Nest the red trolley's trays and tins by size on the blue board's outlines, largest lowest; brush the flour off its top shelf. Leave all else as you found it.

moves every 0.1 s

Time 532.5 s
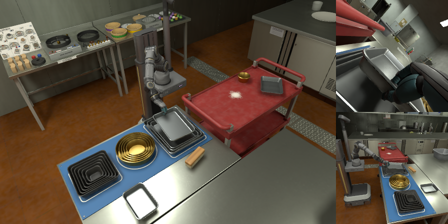C541 R483771561518596477554471421000t512529606i516539598m504540596e461705663

R501498500499500499500
hold
hold
hold
hold
R500506500500498499500
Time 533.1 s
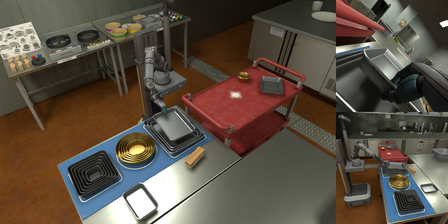C541 R483770561518595476554470421000t512529606i516539598m504540596e461705663

R500513501500496499500
R500522501
R500527501
R500529500500499500500
R500528500502500501500
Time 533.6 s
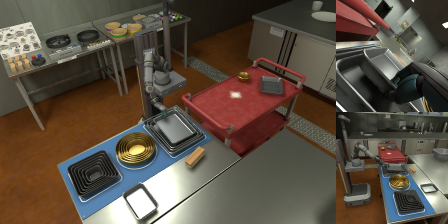C541 R483779561520595478556470423000t512529606i516539598m504540596e458708661

R500523499506500504500
R501517499510500508500
R502512498514500511500
R502510498517500514500
R502510498516500513500
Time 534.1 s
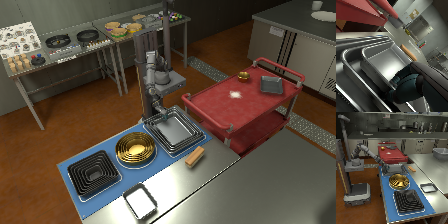C541 R483785561511599490558486420000t512529606i516539598m504539595e463710656

R501510498514500511500
R501509499509500508500
hold
hold
hold
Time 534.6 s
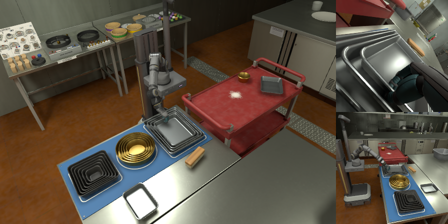C541 R483788561503600501559499419000t512529605i516539598m504540594e468713652

R500501500
hold
R500501500503500502500t501522492i501490493m500492495
Rt500508498i500496498m500497498
Rt500499500i500501500m500501500
R500500500t500499500
R500497501t500499500i500502501m500502501
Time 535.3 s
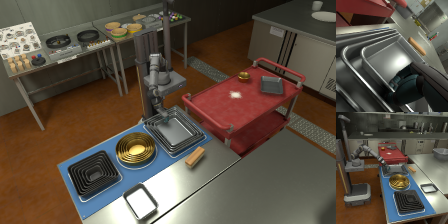C541 R483788561502600503559501419002t512526606i516541598m504541594e469713652

R500489501t500498500i500502501m500502501
R500479501t500494499i500508503m500508504
R500467500t501493499i500515505m500510506
R500458500i500516505m500511507
R499446501499500500500t501498499i501510504m499507506
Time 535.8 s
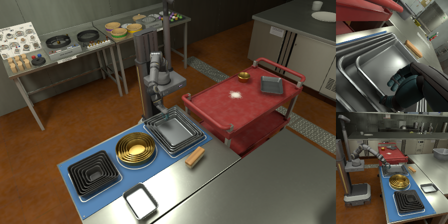C541 R483779561501600504559502419023t513519605i516557604m504553602e470711654

R498435503i502503502m499505504
R497427505498500500500t500501500m499503503
R497424505498500501500t500501500m500502501
R497431505
R497444504498500501500m500501500
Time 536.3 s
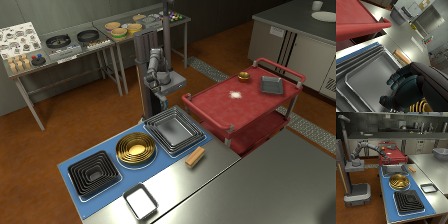C541 R482755562500600501559501419024t513520604i518558605m503557605e471706659

R498463503
hold
hold
hold
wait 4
R500501499
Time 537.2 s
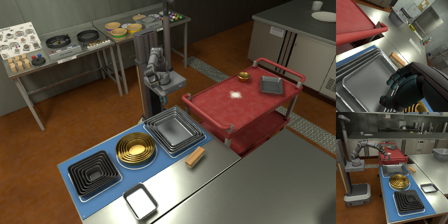C541 R482746563500600500559500419024t513520604i518558605m503557605e471705660

hold
hold
hold
hold
B500502500
B501506500
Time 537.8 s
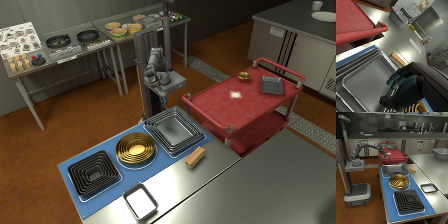C541 R482746563500600500559500419024t513520604i518558605m503557605e471706660

B502512500
B503518500
B504525500
B505532500
B506538500
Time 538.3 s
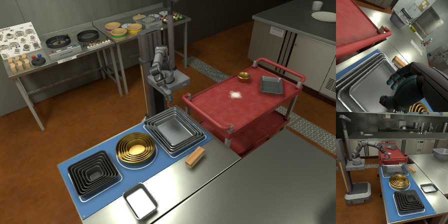C541 R492746568500600500559500419024t513520604i518558605m503557605e480706664

B507543500
B508549500
B509554500
B510559500
B511563500
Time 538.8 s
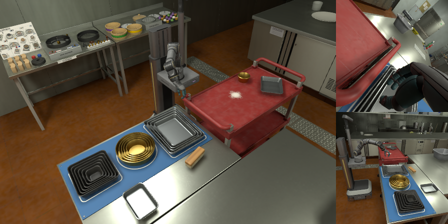C541 R516746580500600500559500419024t513520604i518558605m503557605e502706676

B511568500
B512571500
B512574500
B513576500
B513578500
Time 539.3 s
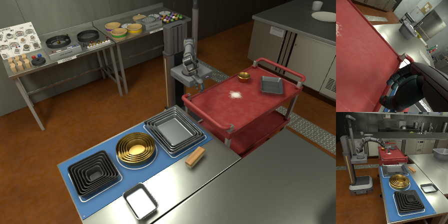C541 R545746595500600500559500419024t513520604i518558605m503557605e534706692

B513579500
B513580500
B513580500
B513579500
B513578500
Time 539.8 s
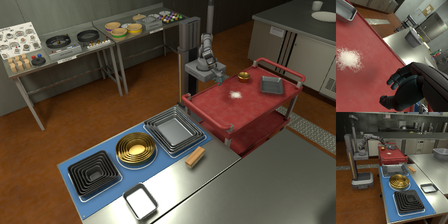C541 R584746615500600500559500419024t513520604i518558605m503557605e570706710

B513577500
B513575500
B512573500
B511569500
B511566500
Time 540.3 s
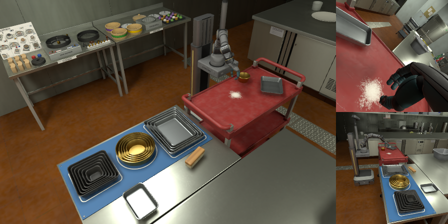C541 R616746632500600500559500419024t513520604i518558605m503557605e603705727

B510561500
B510557500
B508552500
B508547500
B507541500
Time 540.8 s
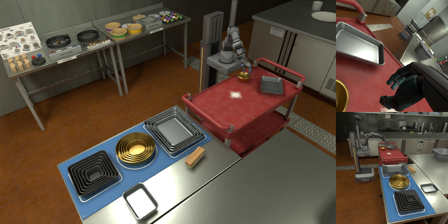C541 R638746643500600500559500419024t513520604i518558605m503557605e628705740

B506534500
B505528499
B503522499
B502516500
B501509501
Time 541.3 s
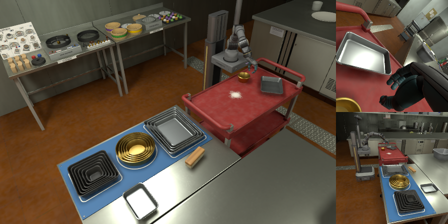C541 R650746649500600500559500419024t513520604i518558605m503557605e640705746

hold
hold
hold
hold
hold
R505501501500504500500
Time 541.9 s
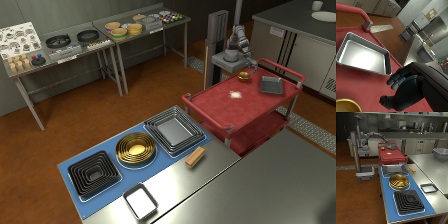C541 R651746650500600500559500419024t513520604i518558605m503557605e641706747

R511502503499508500500
R520504506498514500500
R527505509498519500500
R532507510498522500500
R534507511497524499500
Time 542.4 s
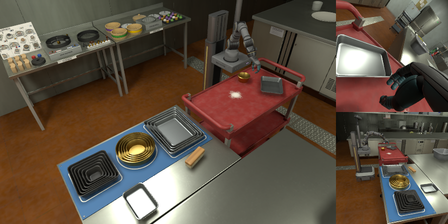C541 R658748651500600498544499410024t513520604i518558605m503557605e645701752

R535508511497525499500
R535507511497525499500
R535507511497525499500
R536507511497525500500
R536507511497525499500
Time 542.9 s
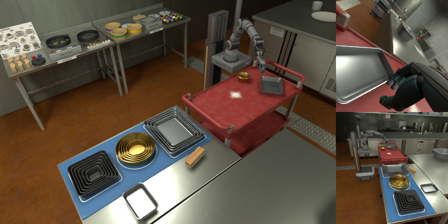C541 R672751655499600495511495401024t513520604i518558605m503557605e653698760

R536507511497525499500
R536508510497525499500
R537510511497525499500
R542516512497523500500
R547523514497520500500
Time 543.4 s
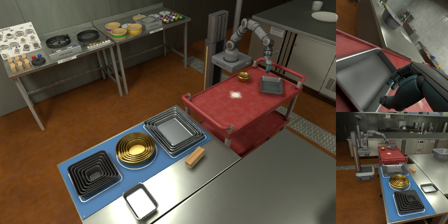C541 R686755659498600492480492402024t513520604i518558605m503557605e663699762

R545526513498514500500
R538525511
R524518507
hold
hold
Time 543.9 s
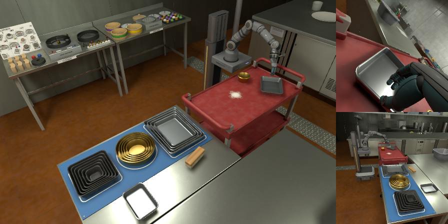C541 R698762662497600491471490405024t513520604i518558605m503557605e672702762

R501502500
hold
hold
R500507498
R500514497
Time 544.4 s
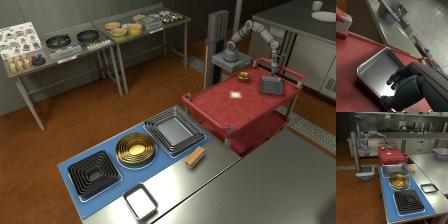C541 R698763662497600491471490405024t513520604i518558605m503557605e672703762

R500521497
R500523497
R499522497
R499521496
R498519496
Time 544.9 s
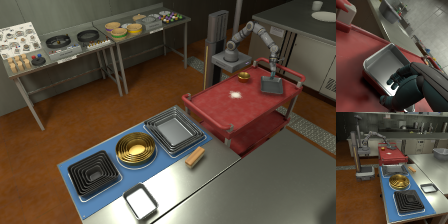C541 R698771661497600491471490405024t513520604i518558605m503557605e674705760

R498518495
R498513496
hold
hold
hold
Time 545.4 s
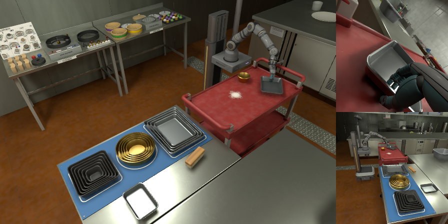C541 R698775660497600491471490405024t513520604i518558605m503557605e675706759

hold
Rt500506500i500494500m500494500
Rt501516500i500484495m501484493
Rt501515499i500484494
Ri499484493m501485491
Rt501509498i498486492m500487490
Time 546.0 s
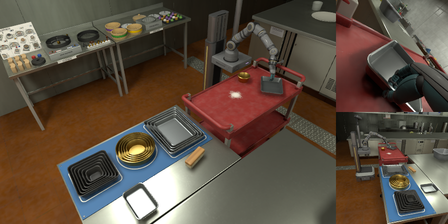C541 R698775660497600491471490405000t513531605i518542601m505543599e675706759

Rt501512497i498486491m500487490
Rt501518494i498486490m500488490
Rt502524491i498487491
Rt502527489i499488492
Rt502527489m501491493
Rt502528489
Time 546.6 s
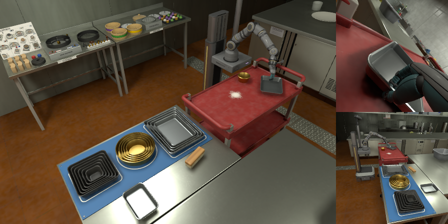C541 R698775660497599490471489405000t513530605i517539598m504540596e676706759

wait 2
R500492500499501500500
R500483500497501500500
R500471501494501501500
R500462501493500502500
R499452501492500502500
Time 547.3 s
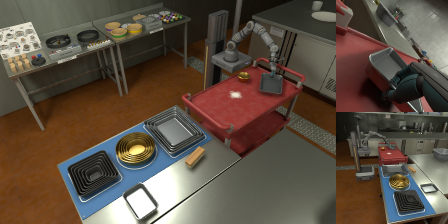C541 R698769660496599485471485406000t512530606i517539599m504540596e675704761

R500444501493500502500
R499437500494500502500t500512495
R500433501495500501500t501517492
R499434500495500501500t502520490
R499437501495500501500t503527487
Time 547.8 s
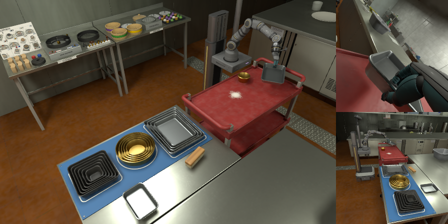C541 R698745660494597478471477407000t512527605i517538598m504538595e671700765

R499447500t504531485
R500459500497500501500t504530486
R500474500
hold
hold
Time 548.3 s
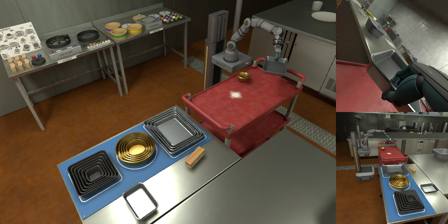C541 R698732660493597475472474408000t513528605i517539598m504538595e669699766

hold
hold
hold
hold
hold
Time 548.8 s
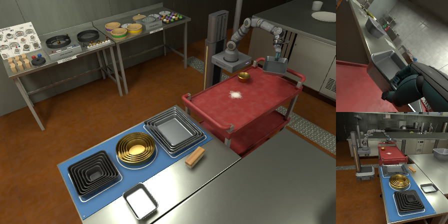C541 R698732660493597475472474408000t513528605i517539598m504538595e669699766

B500497500
B499491500
R499499499 B499483500
B498476500
B498469500
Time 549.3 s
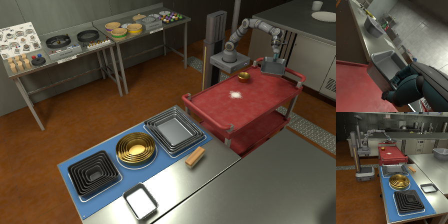C541 R692732656493597475472474408000t513528605i517539598m504538595e665699763

B497463500
B496456500
B496451500
B496445500
B495440500
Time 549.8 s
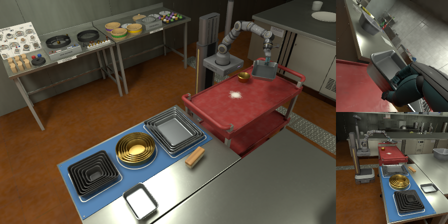C541 R672732644493596475472474408000t513529604i517539599m504538595e646699751

B495435500
B494431500
B494428500
B494425500
B494422500
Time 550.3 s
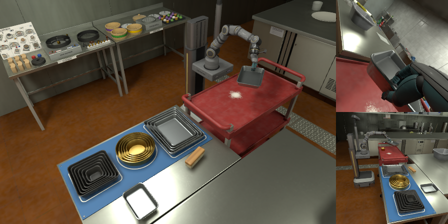C541 R642732625493596475472474408000t513529604i517539599m504538595e617699733

B494421500
B494420500
B494420500
B493420500
B493421499
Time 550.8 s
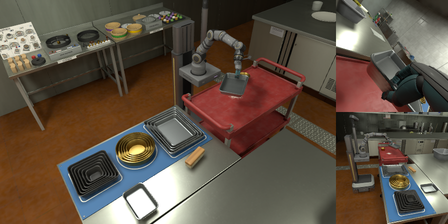C541 R608732604493597475472474408000t513529604i517539599m504538595e583699712

B494422499
B494425500
B494428500
R500499500499500501500 B494432500
B495435500
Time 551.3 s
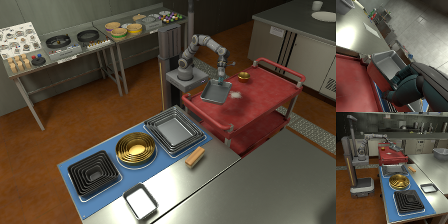C541 R580732587493596475472474408000t513529604i517539599m504538595e552699693

B496440500
B496445500
B496451500
B496457500
B497463500
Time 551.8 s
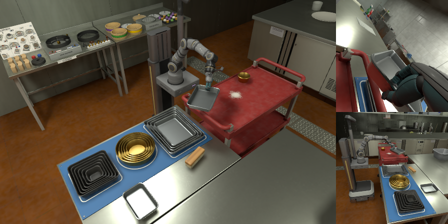C541 R555732571492596474472473408000t513529604i517539599m504538595e529699679

B498470500
B499477500
B499484500
B499491500
hold
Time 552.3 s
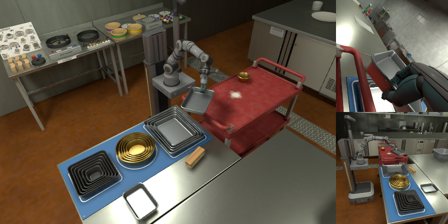C541 R548732566492596475472473408000t513529604i517539599m504538595e520699673

hold
hold
hold
hold
R491501498500496500500
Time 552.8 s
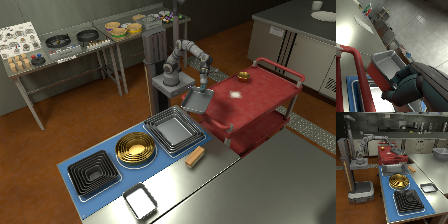C541 R548732567492596474472473408000t513529604i517539599m504538595e520699673

R481503496500491500500
R466506493501484500500
R454509491501478501500
R447510489501475501500
R443511489501473501500
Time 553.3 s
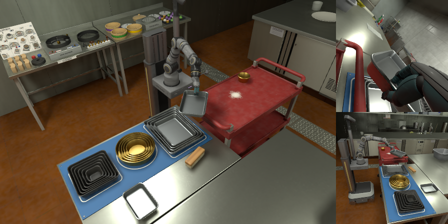C541 R535735565497597475493475403000t513529604i517539599m504538595e511695676

R442510488500473500500
R442510488500473500500
R441510487499473501500
R442510487500473501500
R442509486500472501500
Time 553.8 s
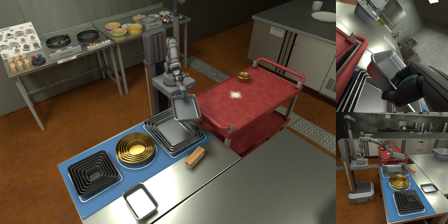C541 R514740561505597478526477406000t513529604i517539599m504538595e500694674

R442509486500472500500
R442509487499471500500
R443511487499472499500
R448522489499474500500
R455536490499478500500
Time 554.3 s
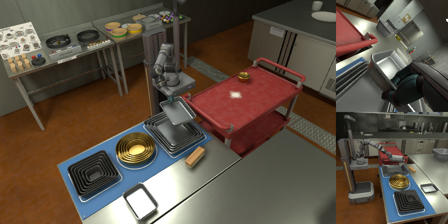C541 R495744557511598481555478419000t513529604i517539599m504538595e491700662

R469554493499484500500
R482565496
R493565499
R498555500
R500537500500500500500
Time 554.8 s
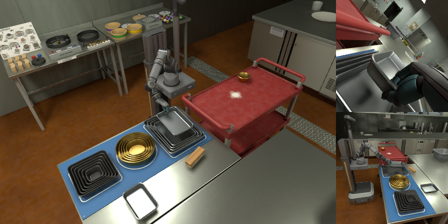C541 R487765556514597482565478428000t513529604i517539599m504538595e485707653

hold
hold
hold
hold
hold
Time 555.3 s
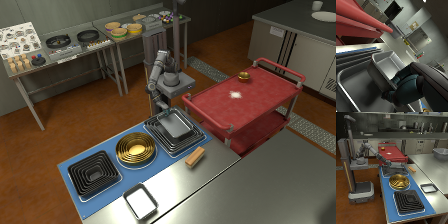C541 R487770556514598483565478427000t513529604i517539599m504538595e484708652

R500507502
R499516503499501499500
R499523503
R500527502
R500527501
